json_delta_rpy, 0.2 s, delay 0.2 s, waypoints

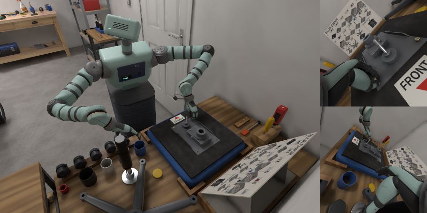R 574 -190 193, 0 0 -100, 38 93 0, 81, tips 8 -16 101, 20 101 99, 3 104 102. L 508 250 85, 0 0 -100, -99 -13 0, 0, tips 13 -35 104, 20 -47 105, 5 -45 105. Base. Camera 1144 -261 839, -70 32 -64, 44 90 -3

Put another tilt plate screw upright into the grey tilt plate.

{"right": {"position": {"x": -0.1, "y": 0.2, "z": 0.2}, "rotation": {"roll": -0.1, "pitch": 0.0, "yaw": 0.0}, "thumb": {"thumb_x": -0.1, "thumb_y": 0.1, "thumb_z": 0.1}, "index": {"index_x": 0.1, "index_y": 0.0, "index_z": 0.1}, "middle": {"middle_x": -0.1, "middle_y": 0.6, "middle_z": 0.2}}, "left": {"position": {"x": 0.0, "y": -0.1, "z": -0.2}, "rotation": {"roll": 0.4, "pitch": 0.0, "yaw": 0.2}, "grip": 0.03, "thumb": {"thumb_x": 0.0, "thumb_y": 3.2, "thumb_z": 1.1}, "index": {"index_x": 0.0, "index_y": -1.0, "index_z": 0.0}, "middle": {"middle_x": 0.0, "middle_y": -1.0, "middle_z": 0.0}}}
